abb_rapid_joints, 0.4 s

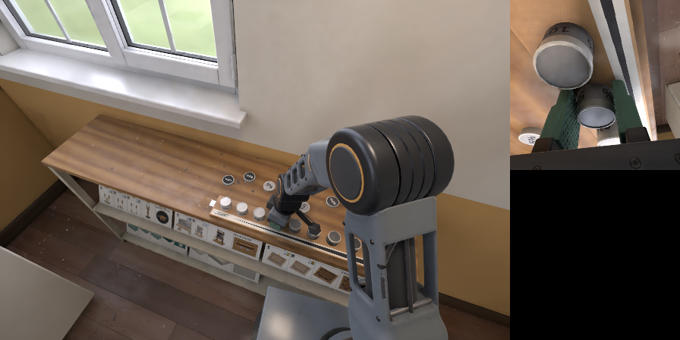R joints -30 30 124 14 21 -57, 385 206 38, 3 12 -99, -96 27 0, 35. Torso joints 455. Base. Camera 14 186 718, 62 16 -77, 25 -97 0
MoveAbsJ [-30.0,30.2,123.9,13.5,21.5,-57.0], vmax, fine, tool0;
g_MoveTo 34.6;
Set_torso [455.1];
Set_base [0.0,0.0,0.0];

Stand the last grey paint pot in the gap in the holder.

MoveAbsJ [-30.0,30.3,123.9,13.6,21.3,-57.2], vmax, fine, tool0;
g_MoveTo 53.6;
